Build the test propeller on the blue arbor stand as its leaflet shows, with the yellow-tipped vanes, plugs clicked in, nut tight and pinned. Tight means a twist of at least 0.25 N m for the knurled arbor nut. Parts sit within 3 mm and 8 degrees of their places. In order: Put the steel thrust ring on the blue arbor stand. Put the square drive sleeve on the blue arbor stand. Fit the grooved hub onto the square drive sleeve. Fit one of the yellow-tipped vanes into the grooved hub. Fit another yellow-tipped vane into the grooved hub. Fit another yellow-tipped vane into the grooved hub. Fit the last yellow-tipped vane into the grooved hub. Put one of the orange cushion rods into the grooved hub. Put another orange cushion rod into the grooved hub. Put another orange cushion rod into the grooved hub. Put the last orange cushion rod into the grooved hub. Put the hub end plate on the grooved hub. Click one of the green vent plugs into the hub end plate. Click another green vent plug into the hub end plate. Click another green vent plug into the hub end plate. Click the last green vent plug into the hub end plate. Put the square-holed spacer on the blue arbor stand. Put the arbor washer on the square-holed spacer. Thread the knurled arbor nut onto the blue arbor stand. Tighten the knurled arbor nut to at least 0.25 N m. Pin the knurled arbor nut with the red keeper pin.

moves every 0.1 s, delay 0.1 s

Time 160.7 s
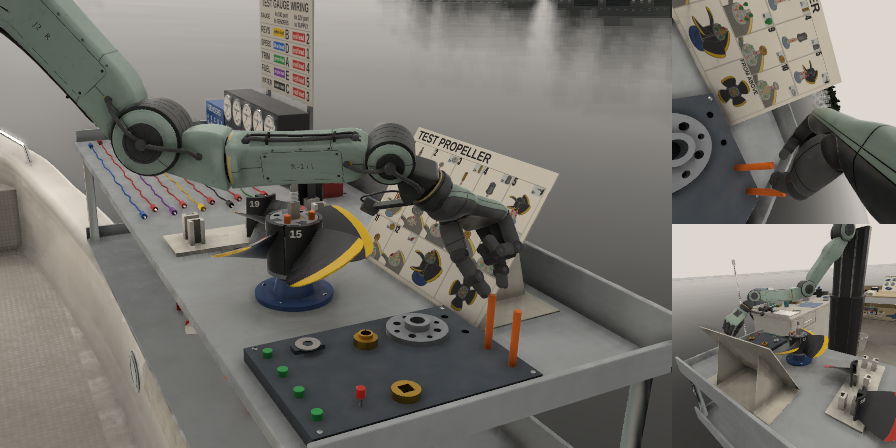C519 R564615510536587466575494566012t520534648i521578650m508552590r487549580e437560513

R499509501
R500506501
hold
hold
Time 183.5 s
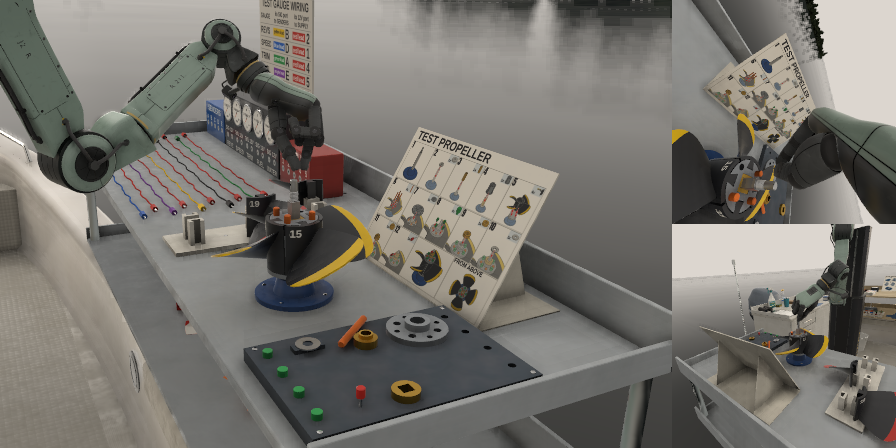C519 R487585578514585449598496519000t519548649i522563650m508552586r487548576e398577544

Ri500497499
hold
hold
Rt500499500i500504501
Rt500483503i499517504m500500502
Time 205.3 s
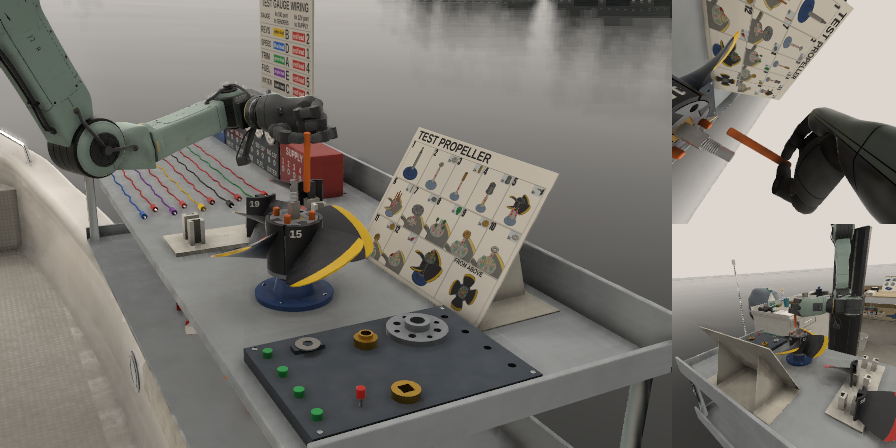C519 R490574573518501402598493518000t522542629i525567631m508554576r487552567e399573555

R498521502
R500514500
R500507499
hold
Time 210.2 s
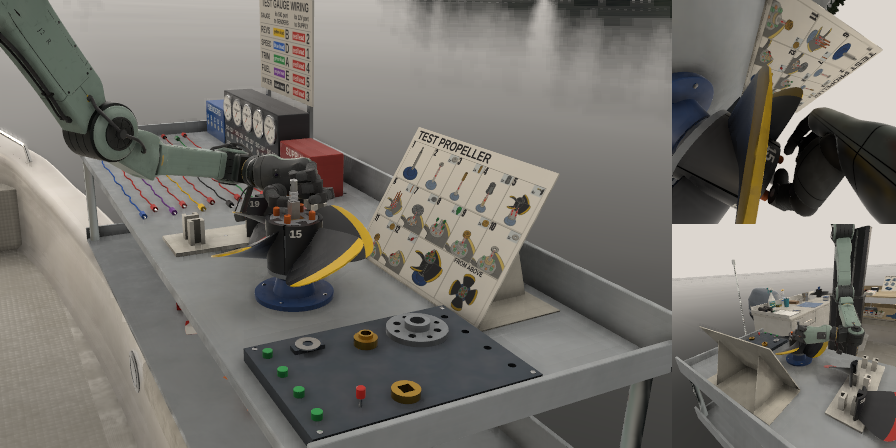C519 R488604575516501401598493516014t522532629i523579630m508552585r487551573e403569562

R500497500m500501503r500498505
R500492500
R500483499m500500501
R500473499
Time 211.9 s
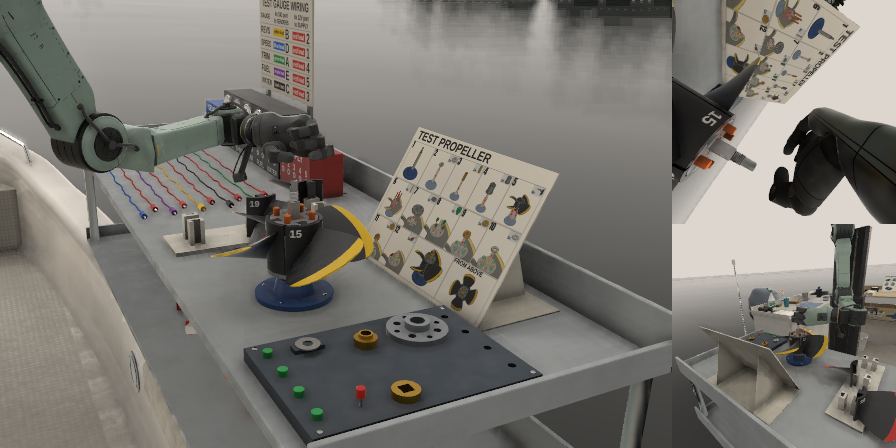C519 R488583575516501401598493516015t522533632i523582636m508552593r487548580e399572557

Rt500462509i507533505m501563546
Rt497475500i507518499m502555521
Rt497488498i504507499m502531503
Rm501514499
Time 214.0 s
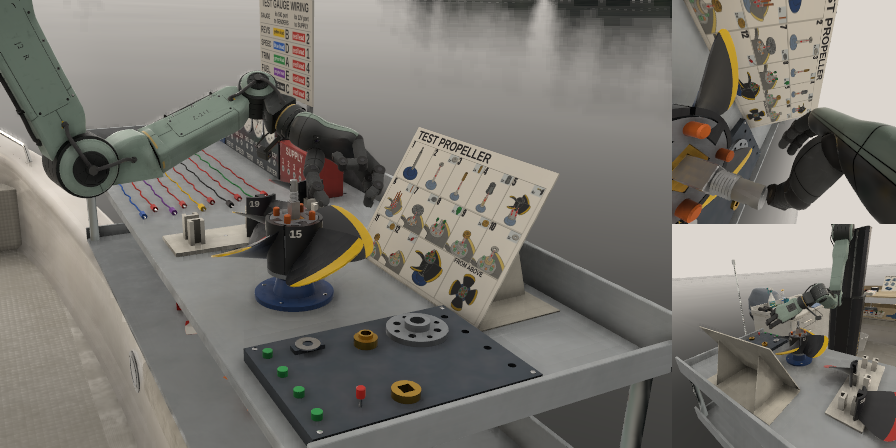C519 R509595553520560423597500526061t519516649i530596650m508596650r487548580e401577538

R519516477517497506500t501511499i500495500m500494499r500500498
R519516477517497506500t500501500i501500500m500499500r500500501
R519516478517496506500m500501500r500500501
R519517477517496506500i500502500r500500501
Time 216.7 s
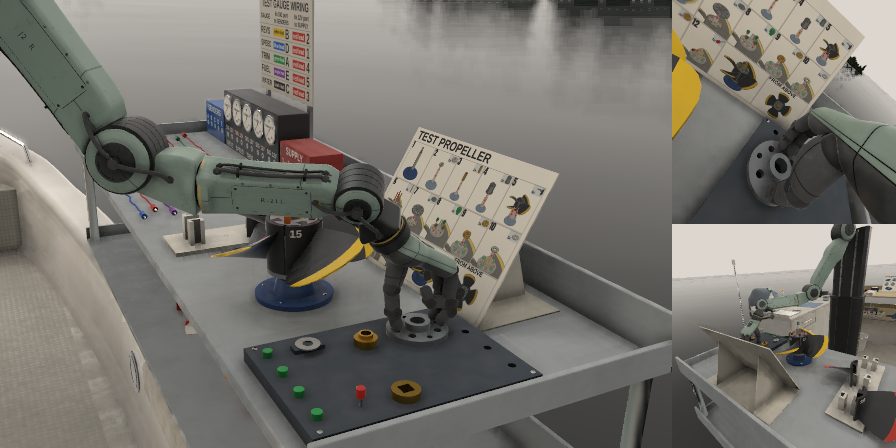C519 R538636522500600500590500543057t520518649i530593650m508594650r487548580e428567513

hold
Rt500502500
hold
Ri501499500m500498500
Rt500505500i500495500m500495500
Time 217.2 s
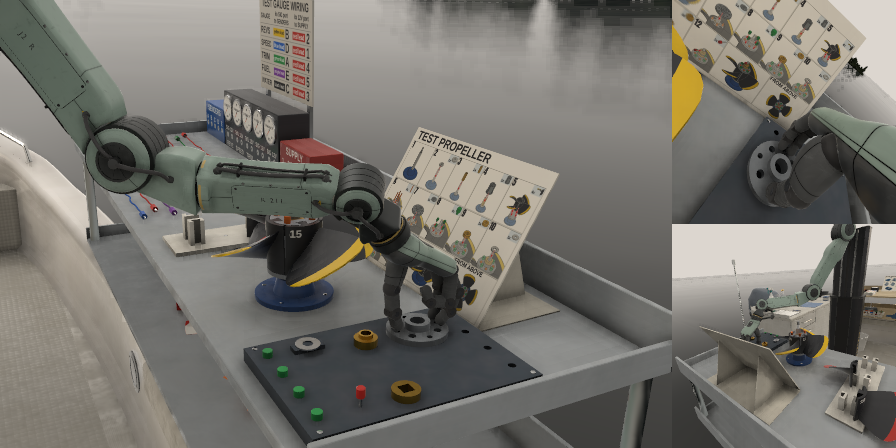C519 R538636522500600500590500544057t519518649i530593650m508594650r487548580e428567513

hold
Ri500495500m500495500
Rt500504500i500495500m500495500
Rt500504500i500495500m500495500
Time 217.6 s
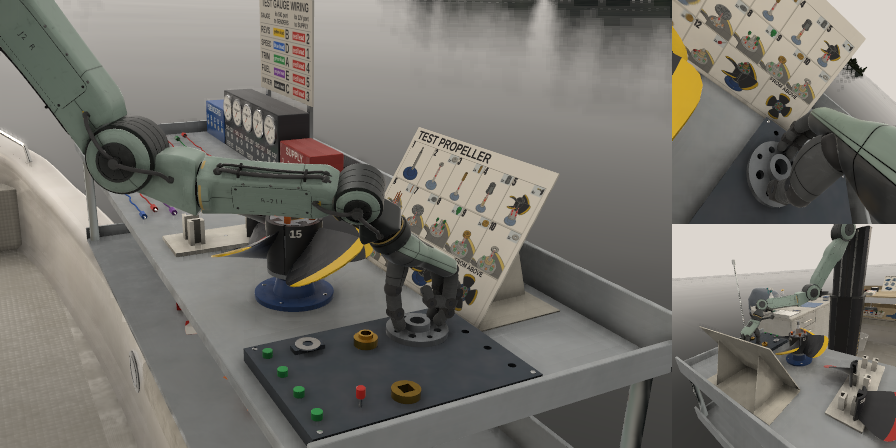C519 R538636522501600500590499544048t519522649i531590650m508588650r487548580e428567513

Rt500504500i500495500m500495500
Rt500505500i500494500m500495500
Rt500505500m500495500
Rt500505500i500494500m500495500
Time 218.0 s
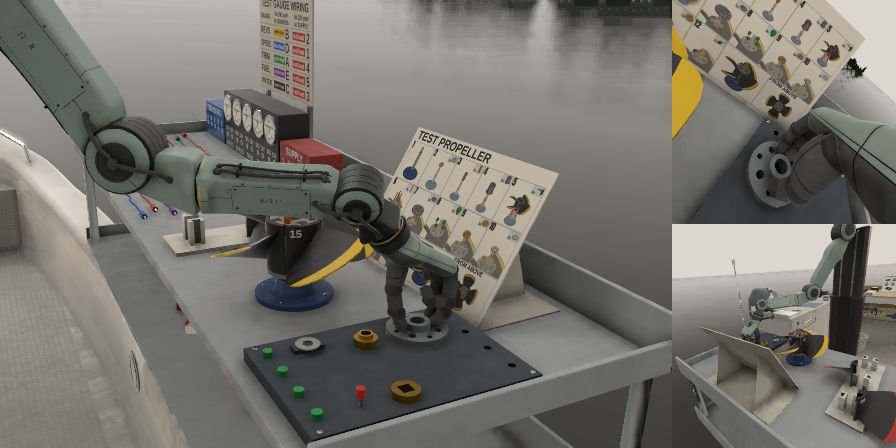C519 R538636522501600500590499544040t519525649i531585650m508582650r487548580e428567513

Rt501505499i499498499m500499499
Rt501507499i499498499m500498499r500500498
R499503501m500497499r500500497
R499498501m500497499r500500497
R499490501t501506499r500501497
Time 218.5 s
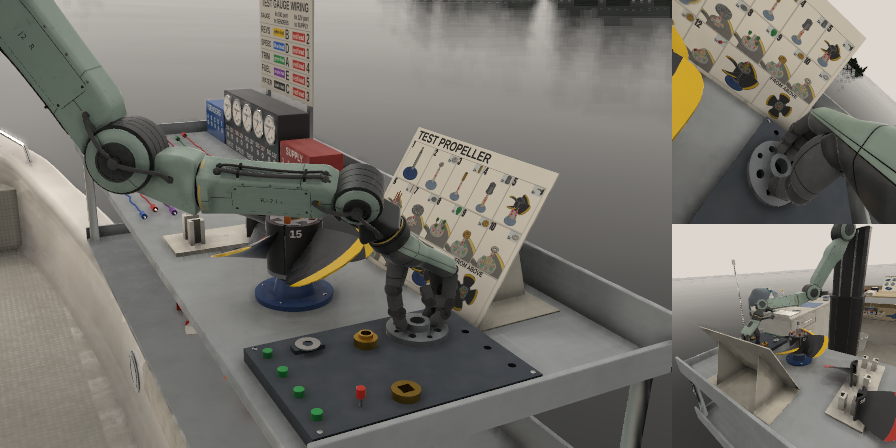C519 R538636522500600500590500544037t519526649i530583650m508582650r487548578e428567513

R499476501t500508499i500496500m500495499
R496465504
R488460511t500510498i500495499m500494498r500500498
R480458517t500512498i500494499m500492498r500500498
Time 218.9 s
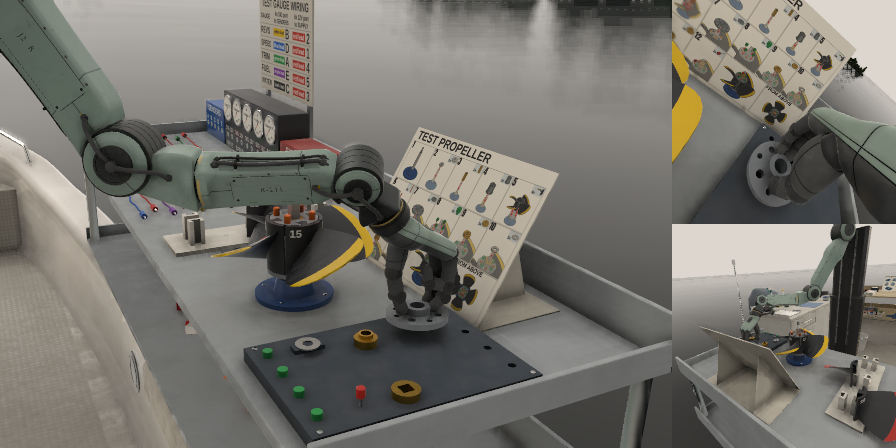C519 R537627523501600500590500544036t520527649i530582650m508582650r487549575e426568513

R476459521500499501500t501513498r500500497
R475460524t501514497i499494499m499491498r500501498
R474461524
R473461524500499501500t501516496i499493498m499491497r500501498
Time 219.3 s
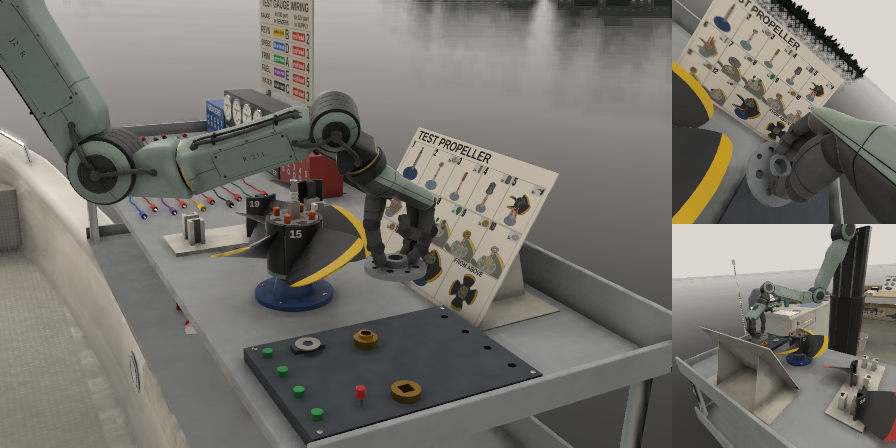C519 R527609531501600500590499544035t520527649i531581650m508581650r487550572e418573517

R473462525t501517496
R471464526t501518496i499492498m500490496
R469467528t501519496i499492498r500500499
R468470530500499501500t501520495i499491498m500489496r500501498
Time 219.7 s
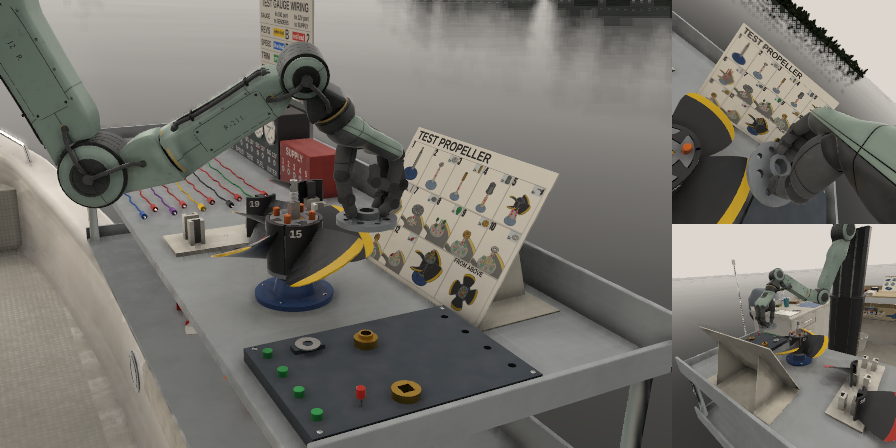C519 R515593542501600500589499545034t520528649i531581650m508581650r487551570e413575520

R466475531
R464479533t501522495i499490498
R463483534501499501500
R463487533
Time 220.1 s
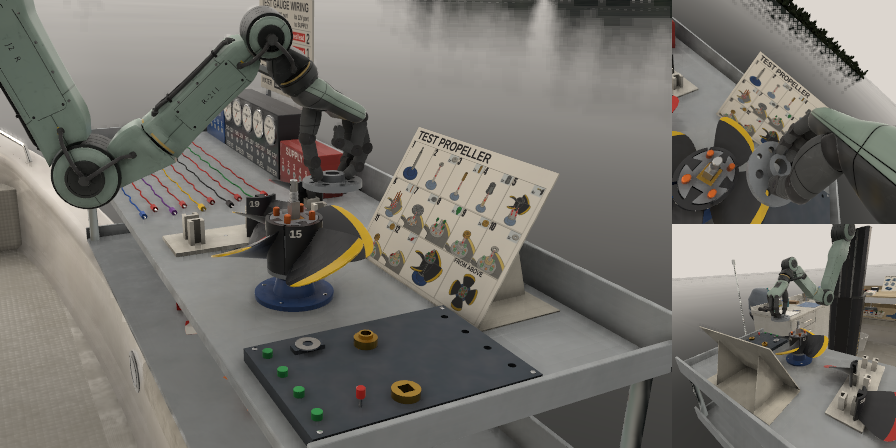C519 R500581556501600500589499546034t520528649i531581650m508580650r487552569e408577525

R468496529500499501500
R474506523
R485511513
R495511505
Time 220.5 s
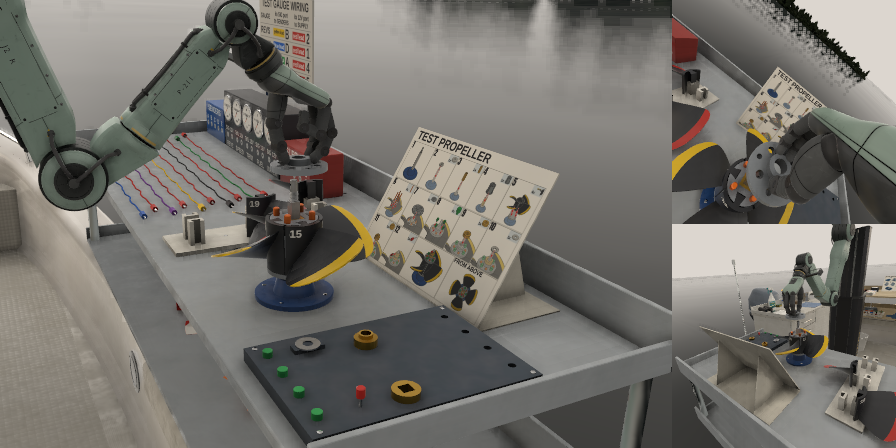C519 R486580568501600500589499547034t519528649i531581650m508580650r487552569e400579528

R500508500
hold
hold
hold
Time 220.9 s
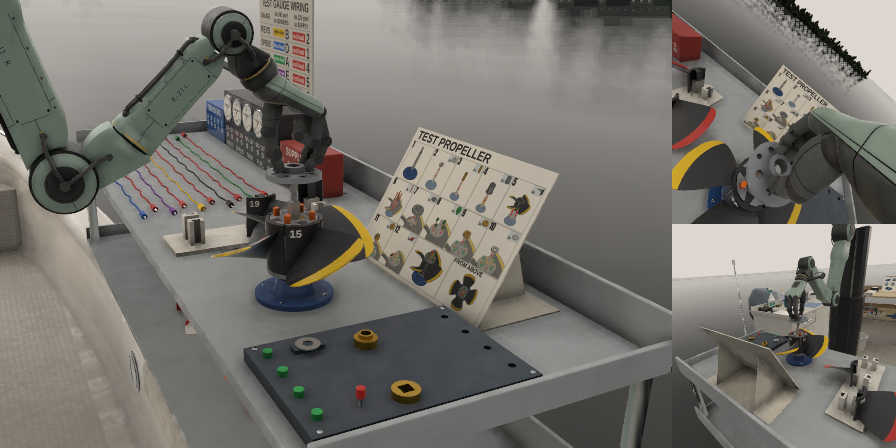C519 R485583569500600500588500547034t519528649i531581650m508580650r487552569e398580528

hold
R500503500502499500500
R501507499504498500500
R500515499
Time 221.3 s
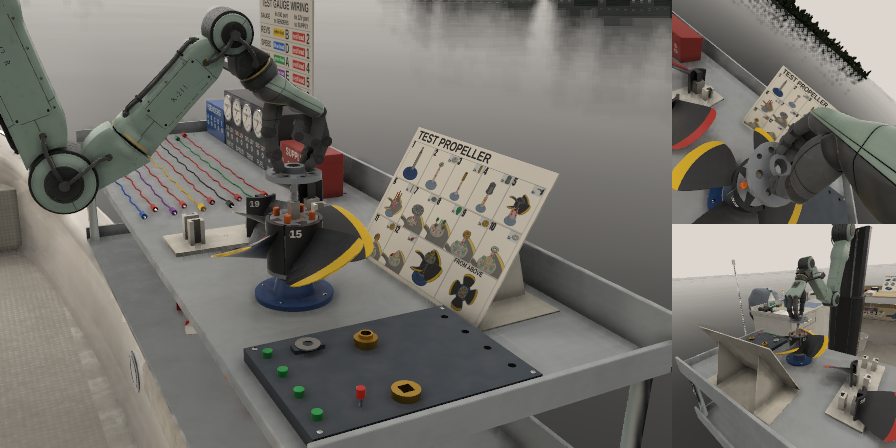C519 R485584569500600501588499547034t519528649i531581650m508580650r487552569e397580527

R499521500
R499521500
R500517500
R500513500
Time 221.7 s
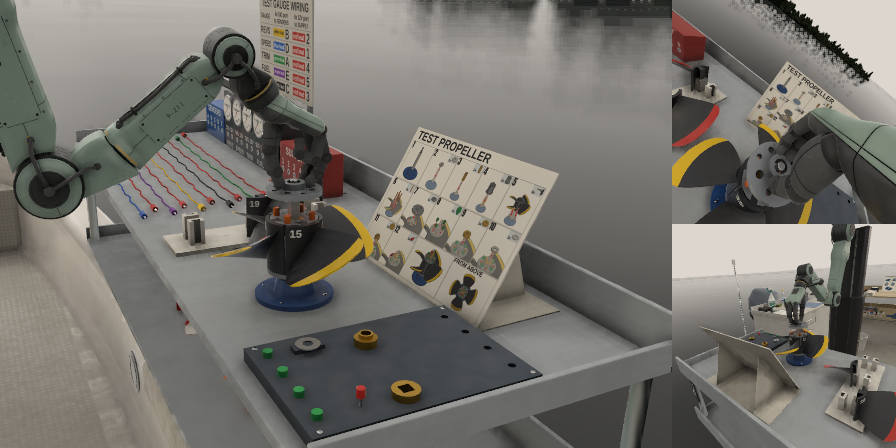C519 R485592569500600503588498548034t519528649i531581650m508581650r487552569e392581525

R500510500
R500509500
R500508500
R499507500
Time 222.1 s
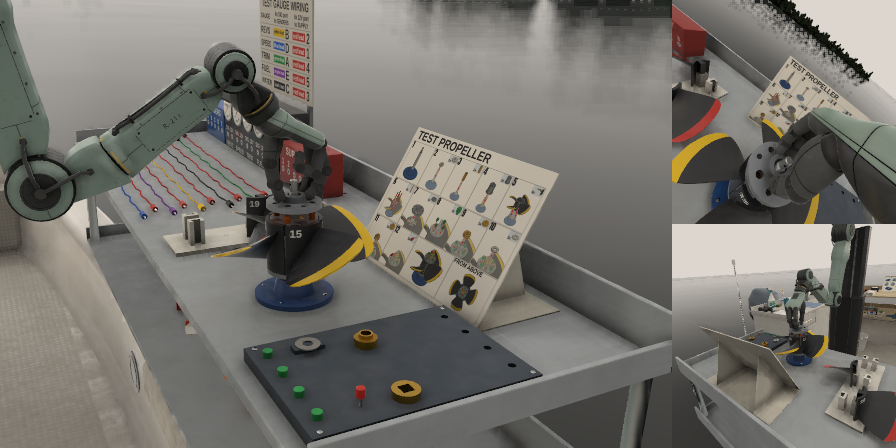C519 R485597569500600503588498548034t519528649i531581650m508580650r487552569e390582524

R500505500
R500502500
R500500500
hold
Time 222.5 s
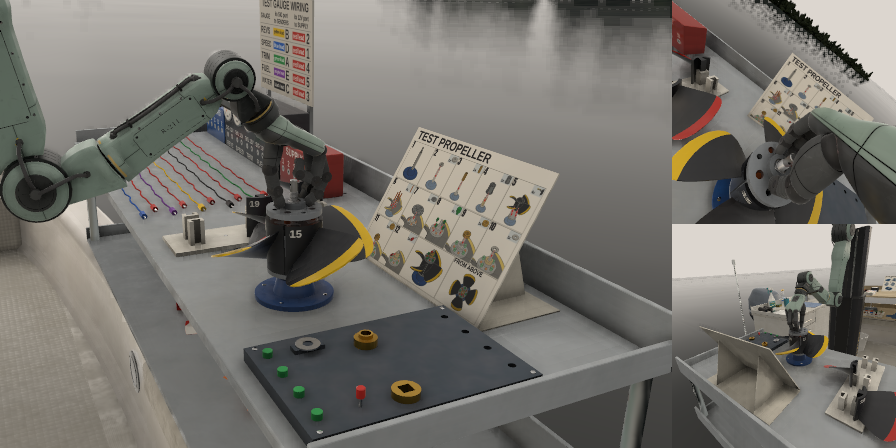C519 R485600569500600503588498548034t519528649i531581650m508580650r487552569e389582524

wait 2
R500502500
R500504500
R500505500
R500505500
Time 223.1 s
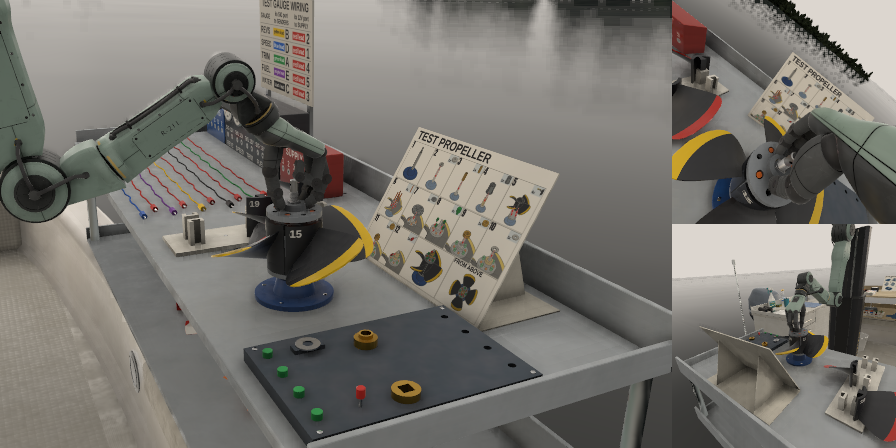C519 R485601569500600504588498548034t519528649i531580650m508580650r487552569e388582524

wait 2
R500501500t501517497i499493498m500491497r500500499
Rt500506499i500498499m500497499
Rt500499500i500501500m500501500r500500501
Rr500500501
Rt500499500i500501500m500501500
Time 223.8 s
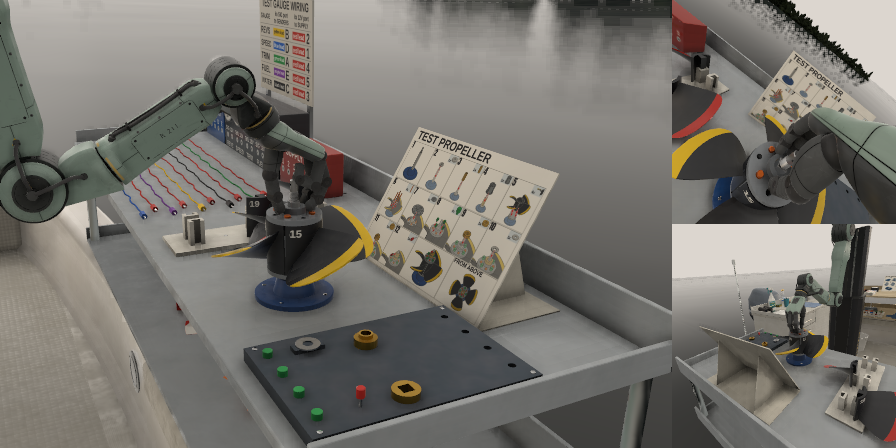C519 R485602569500600504588498548037t519526649i531582650m509582651r487551568e388582523

Ri500501500m500501500
Rt500497500i500503500m500503500
Rt500494500i500507500m500509500r500499503
R500500500t500491499i500509500m500512499r500498506
Rt500492499m499511499r500499506
Rm499505500r500499506
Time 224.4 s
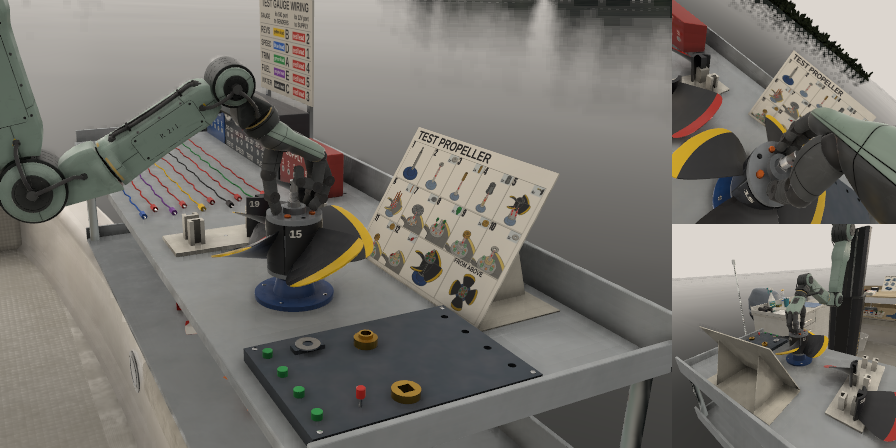C519 R485602569500600503588498548053t519519649i531590650m508592650r487550573e387582523

Rt500501500m500499500r500499505
Rt500504501
Rm500497500r500499502
R500499500m500498500
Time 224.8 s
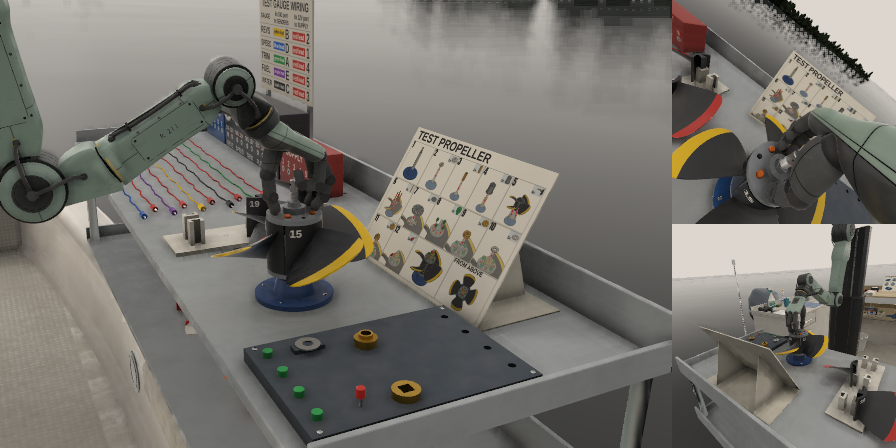C519 R485602569500600504588498548055t519519649i531592650m508593650r487549579e387582523

R500495500
R500489500
R500480500
R500472500
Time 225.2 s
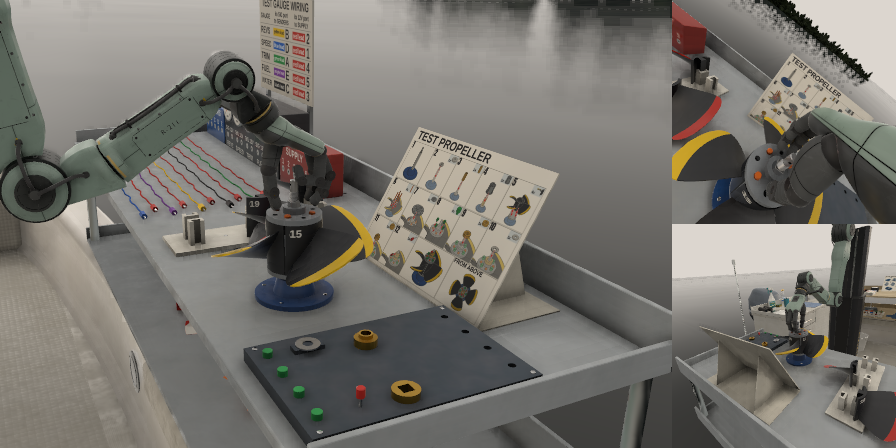C519 R485599569500600504588498548053t519520649i531592650m508592650r487548579e388582524

R500469500
R500470500
R500477500
R500486500
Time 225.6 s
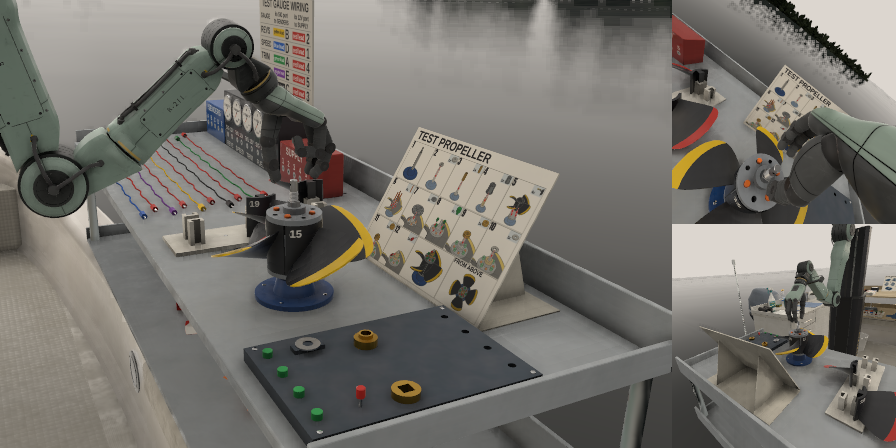C519 R485586569501600504588498548053t519520649i531592650m508592650r487548579e395581526

R500493500
R500498500
hold
hold
Rt500499500i499501500m500499500
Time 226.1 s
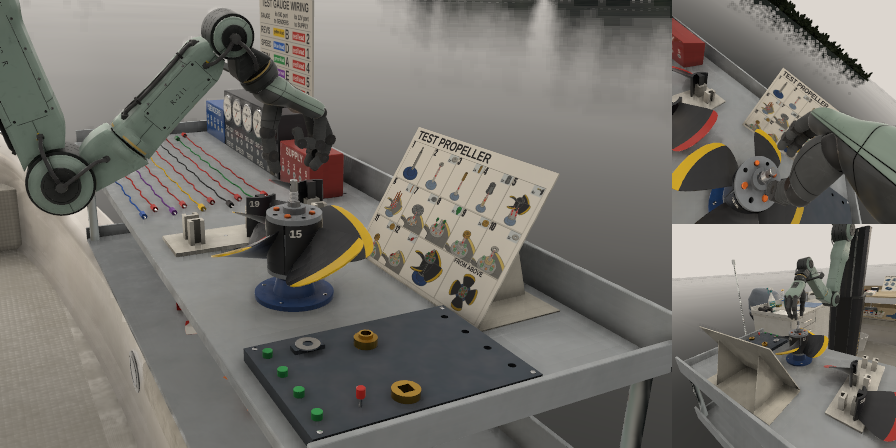C519 R485583569500600504588498548053t519520649i531592650m508592650r487548579e397580527

Rt500492501i497509502m499489496
Rt500480501i494521501m498470476
Rt500472499i492524499m499463452
Rt500475497i493523496m501474453
Ri494513497m501491470
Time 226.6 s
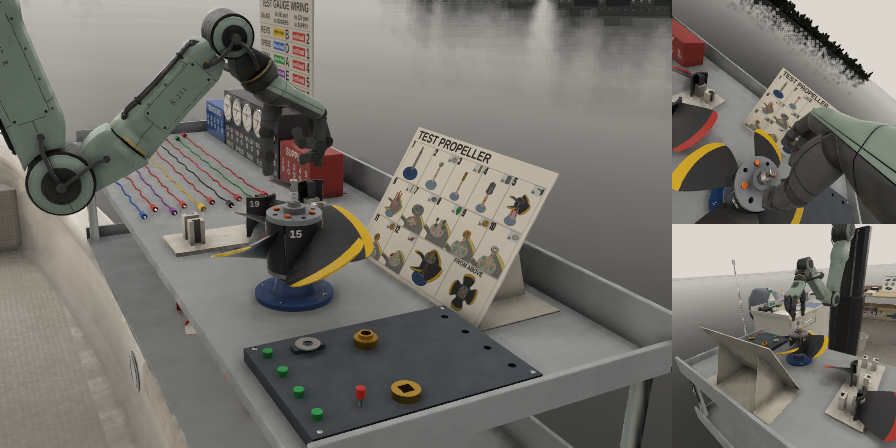C519 R485583569500600504588498548065t519502650i525612651m506561624r487548579e397580527

Rm501499486
Rm501501492
hold
Rm500500498
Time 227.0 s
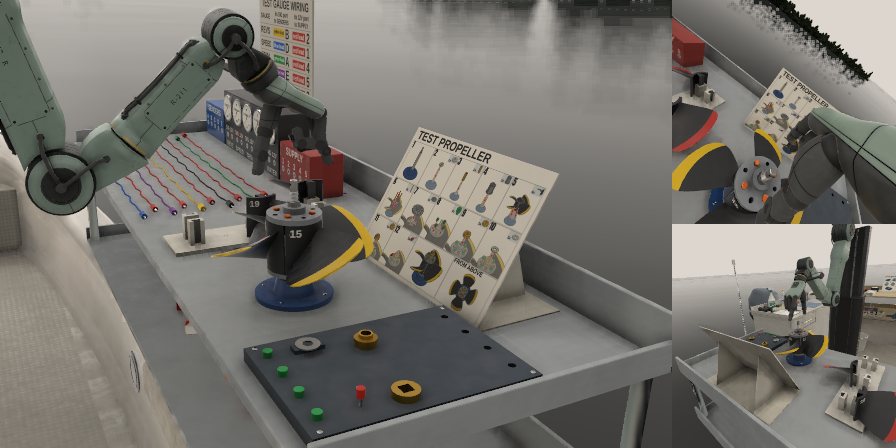C519 R485583569500600504588498548082t519487647i519625648m508552591r487548579e397580527

hold
Rt500504501i500495501
R500502497499499500500t500509502i500491502
R499506492499497499500t500512501i500489501
R498511484498495497500t500513500i500490500
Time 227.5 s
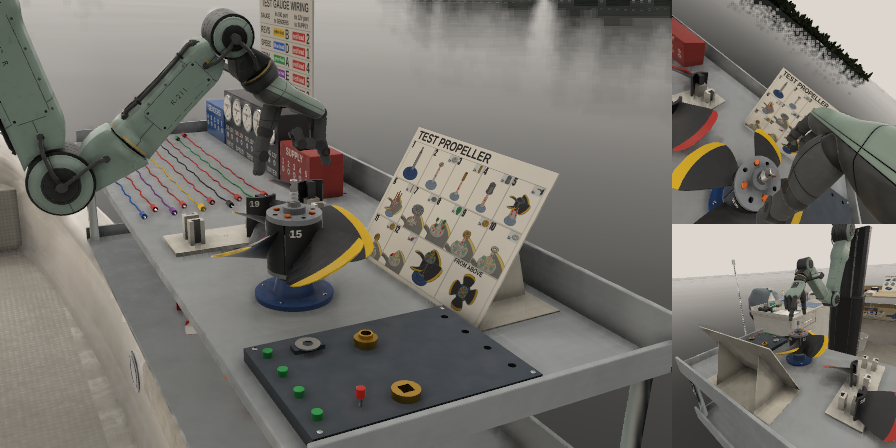C519 R485584569500600503587498549076t519491648i519620650m508553589r487548579e397580527

R498515477496493496500t500511500i500490500
R498517474495492496500t500510500i500490500
R497518474496492495500t500509498i500489495
R497518474496492495500t500510492i500489489
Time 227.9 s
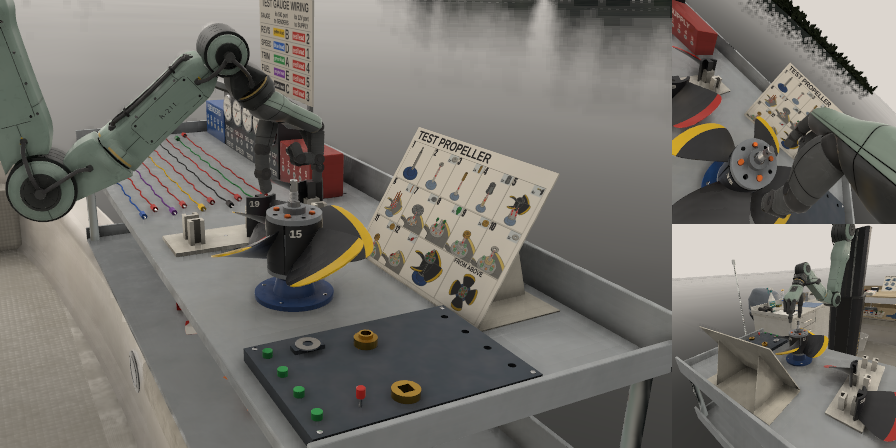C519 R485590560505600498582497557055t519506649i520606650m508552589r487548579e391582523

R497518474495492495500t502511484i502490484
R498518474495492496500t502510482i502491485
R497518473495492496500t502507488i502491491
R497518473496491495500t501507495i501491497
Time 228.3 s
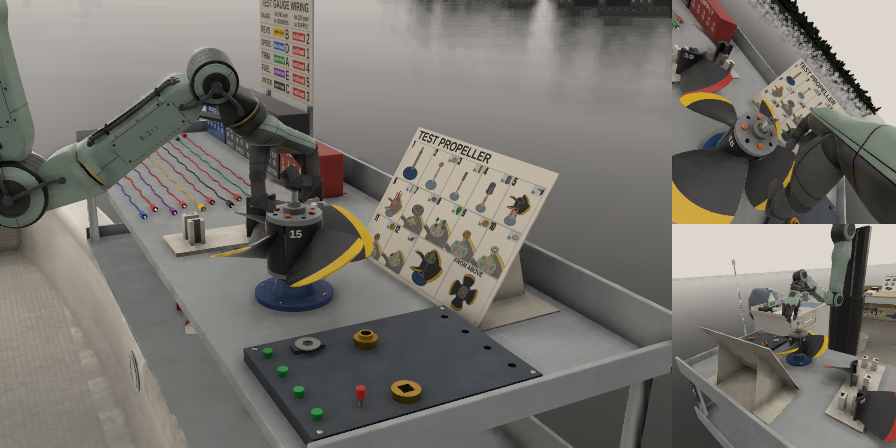C519 R484598548513599493574495567032t521520634i521591634m508552589r487548579e382583519

R497518474496491495500t501509499i501495500
R497518474496492495500t500509499i500495500
R498518474496492495500i500496500
R497518473496492495500t500501500
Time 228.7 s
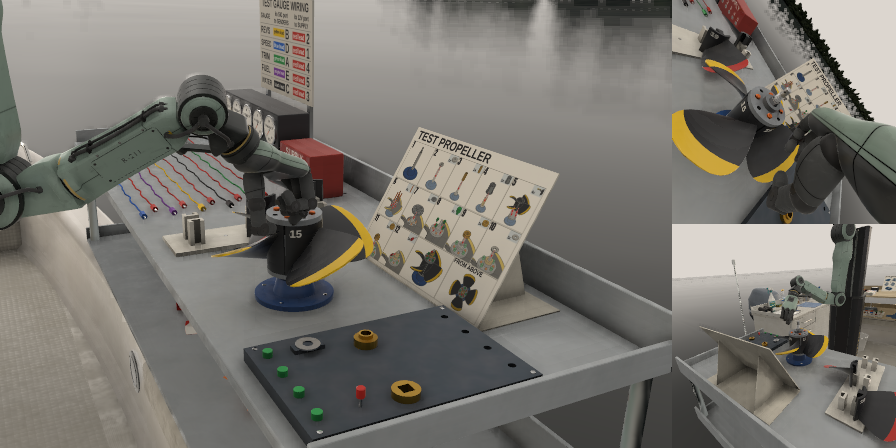C519 R483606536522597490564494577018t522530629i523582631m508552589r487548579e376583518

R497518473496492494500t500499500i500498500
R497518473497492494500t500501500
R497519473497492495500t500500499i500497499
R497518473497492495500t500499500i500499500
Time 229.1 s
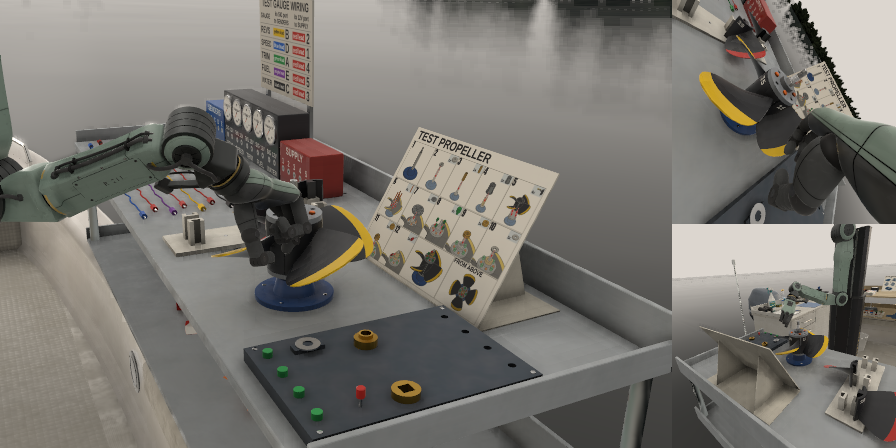C519 R482613524532594488553493585015t522532629i523579631m508552589r487548579e371584519

R498518473497492494500t501500500
R498519473497492494500t501504500i501497499m500500499r500500499
R497519473497492495500t500501500i500501500m500500501r500500501
R497520474497492495500t500501500i500501500
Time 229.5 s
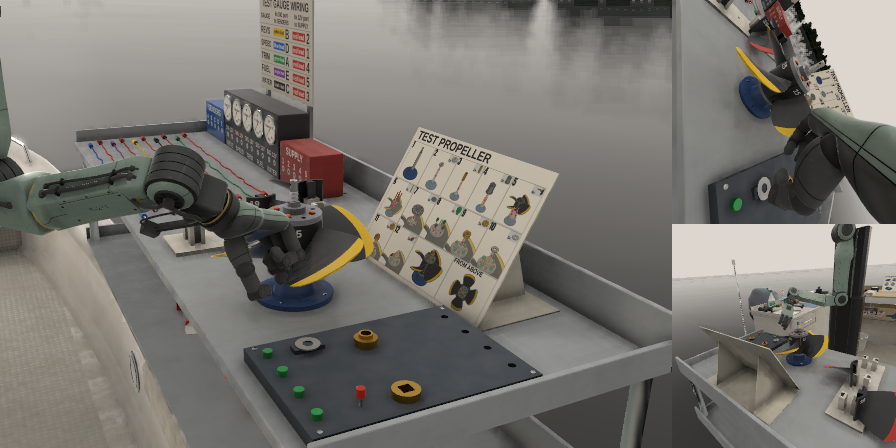C519 R481622512541590490541492591013t523533628i523578630m508552589r487548579e371584519

R497523475497492495500m500500501r500500501
R498527481497495496500
R499530490498498498500
R500527497499499500500
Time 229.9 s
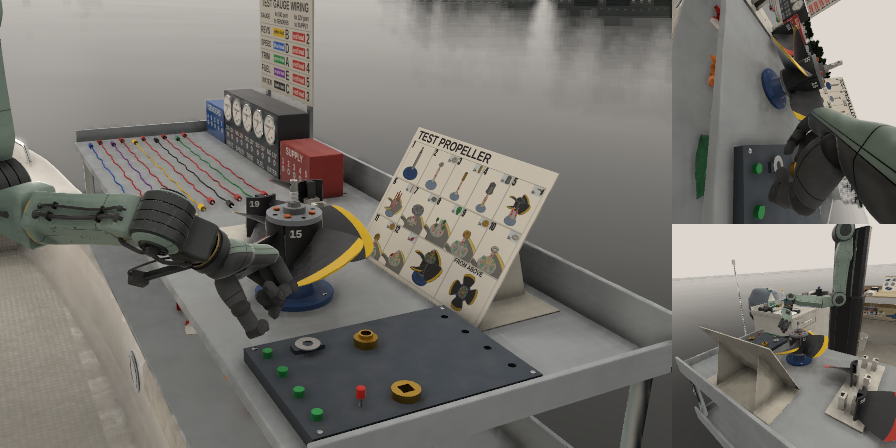C519 R481632501549587492530492595012t523534628i523578630m508552590r487548580e373584518

R500520499
R500512500
R500508500
R499505500
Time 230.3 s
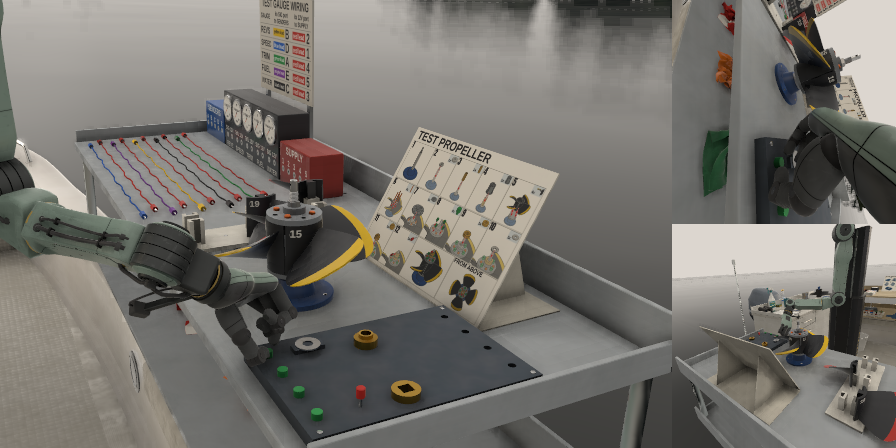C519 R481641501549586491529493596012t523534628i523578630m508552590r487548580e374584517

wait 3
Rt500499501
hold
hold
R501501500t500502501i500498500
Rt500504500i500495500
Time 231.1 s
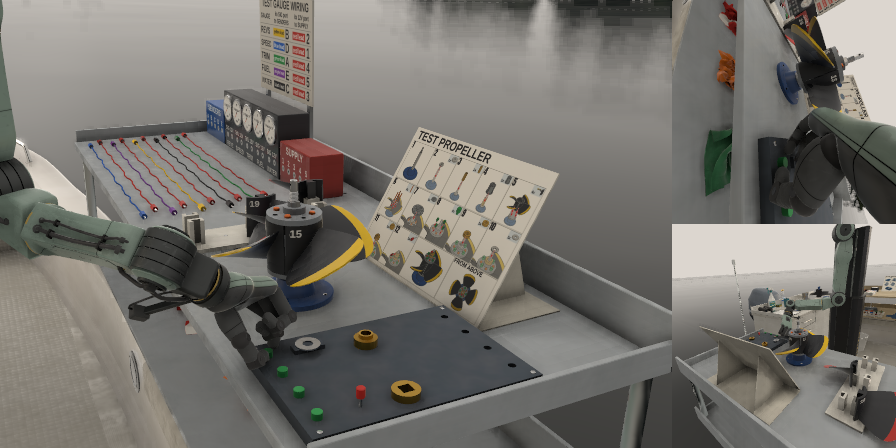C519 R480642501549587491529493596012t522534628i523578630m508552590r487548580e374584518

hold
Rt501503500i501495500
Ri501495500
hold
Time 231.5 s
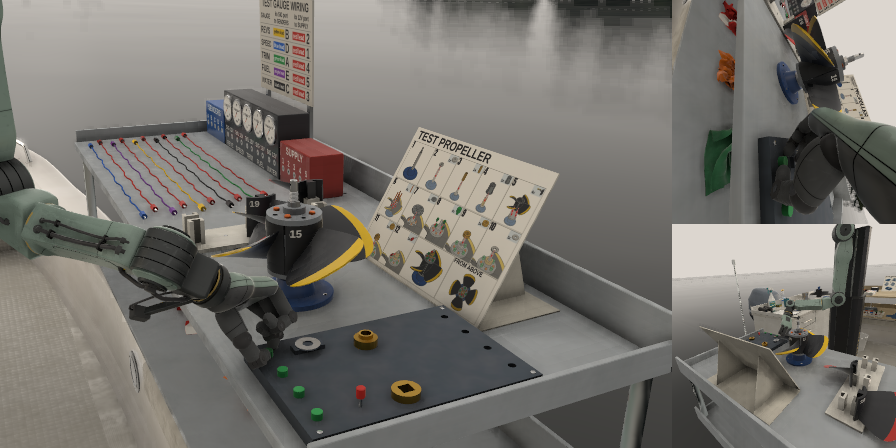C519 R481642501549587491529493596006t522538628i524574630m508552590r487548580e374584517

Rt500496500i500495500
Rt501498500i499500500
R500501500t501502499i500498499m500500498r500500498
Rt501505499i501497498m500499496r500500496
